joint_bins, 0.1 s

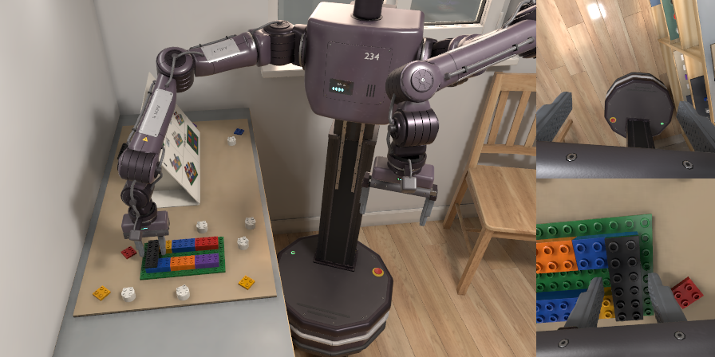R joints 87 50 -117 61 -63 12 -100, 544 -441 848, 0 0 -100, 40 -91 0, 46. L joints 131 26 -125 96 -72 35 154, 509 142 1114, 0 0 -100, 0 -100 0, 110. Torso joints 771. Base. Camera 1220 86 1730, -75 -23 -62, -29 96 0

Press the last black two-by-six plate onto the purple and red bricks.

131 130 128 130 125 128 128 106 128 128 128 128 128 128 128 255 128 128 128 128
